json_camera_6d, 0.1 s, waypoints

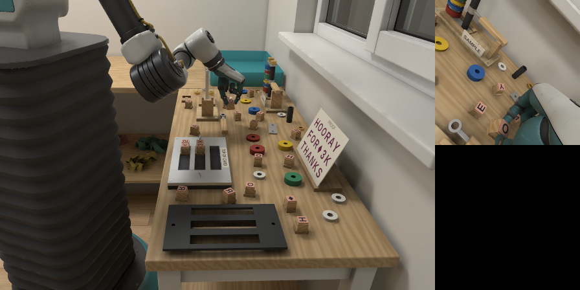R 46 -150 1115, -1 89 45, 97 -10 22, 8, tips 15 31 124, 15 63 125, 6 45 63, -10 42 56, -22 42 51. Base. Camera 473, 2 -89 -46
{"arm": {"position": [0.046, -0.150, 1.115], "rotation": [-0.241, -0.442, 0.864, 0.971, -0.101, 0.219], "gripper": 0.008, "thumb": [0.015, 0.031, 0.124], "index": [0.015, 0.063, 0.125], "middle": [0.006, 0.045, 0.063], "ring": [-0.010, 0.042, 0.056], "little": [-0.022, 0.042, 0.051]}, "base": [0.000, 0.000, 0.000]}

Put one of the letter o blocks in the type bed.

{"arm": {"position": [0.039, -0.142, 1.097], "rotation": [-0.233, -0.446, 0.864, 0.972, -0.092, 0.215], "gripper": 0.000, "thumb": [0.016, 0.043, 0.121], "index": [0.017, 0.051, 0.122], "middle": [0.007, 0.044, 0.064], "ring": [-0.010, 0.041, 0.057], "little": [-0.022, 0.041, 0.051]}, "base": [0.000, 0.000, 0.000]}
